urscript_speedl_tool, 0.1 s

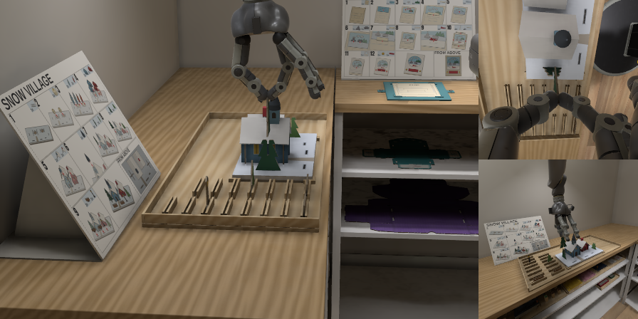R 48 342 1503, 10 100 -2, 99 -10 -12, 0, tips 0 -11 174, 30 100 175, 0 8 177, -30 94 176. Base. Camera 531, -1 31 95, 100 2 0

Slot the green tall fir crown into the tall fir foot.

speedl(in_tool([0.004, -0.004, 0.006, 0.00, 0.00, 0.00]), a=5)
rq_move(255)
set_thumb([0.000, 0.000, 0.000])
set_index([0.000, 0.000, 0.000])
set_middle([0.000, 0.000, 0.000])
set_ring([0.000, 0.000, 0.000])
set_base([0.000, 0.000, 0.00])
